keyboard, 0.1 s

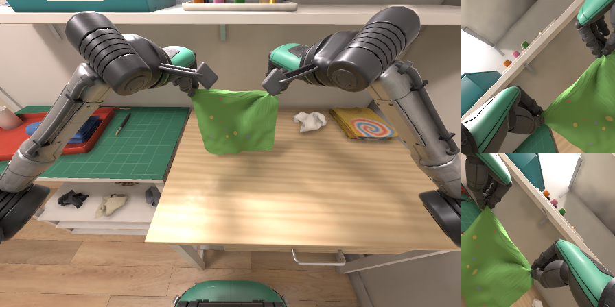R 106 170 381, 0 86 51, -34 -48 81, 0, tips 15 40 125, 22 52 126, 2 48 126, -13 47 122, -28 49 109. L -96 173 384, 0 87 50, -22 49 -85, 0, tips 15 -42 124, 22 -50 126, 2 -47 125, -12 -46 122, -27 -49 109. Base. Head 0 36. Camera 458, 0 73 68, 100 0 0

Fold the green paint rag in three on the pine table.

R> f1 w14 i2 L> f2 w14 i2
